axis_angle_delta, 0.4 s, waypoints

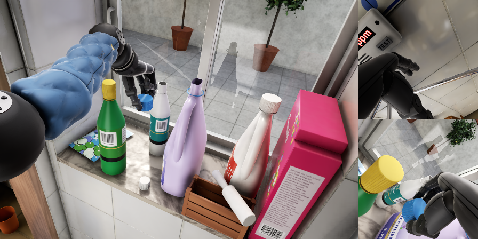R 485 -499 286, 9 -26 -96, 99 13 5, 41, tips 17 17 123, 26 74 125, 6 74 124, -13 42 56. L 478 250 477, 0 0 -100, -100 0 0, 96, tips 17 13 122, 29 -106 123, 6 -107 125, -18 -107 121. Camera -23 -793 630, 78 28 -56, 40 -91 11

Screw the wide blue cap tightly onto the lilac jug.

right position: 6.3 -0.7 10.9; rotation: 0.04 -0.26 0.96 2.3; gripper: 2.6; thumb: 0.1 1.3 -0.2; index: -0.1 -0.7 -0.1; middle: 0.0 -0.6 -0.2; ring: 0.0 0.0 0.0
left position: 0.0 0.0 0.0; rotation: -0.62 -0.78 -0.11 0.1
